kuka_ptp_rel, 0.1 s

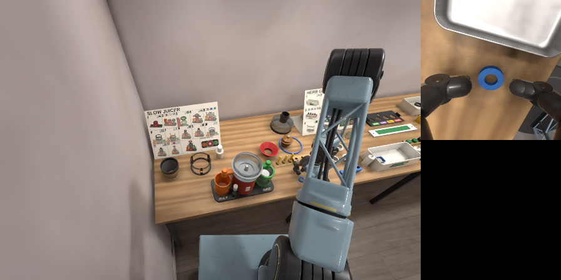R joints 20 56 -16 111 44 19 85, 554 -319 15, 0 1 -100, -92 -40 0, 44, tips 0 -35 158, 30 119 162, 0 33 160, -30 125 156. Torso joints 597. Base. Camera 18 203 985, 65 -1 -76, -1 -100 0

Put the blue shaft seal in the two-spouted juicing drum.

PTP_REL {A1 0.24, A2 0.38, A3 0.27, A4 -0.15, A5 0.14, A6 -0.31, A7 -0.19}
GRIP(45.3)
SET_index({index_x 0.0, index_y -1.4, index_z 1.2})
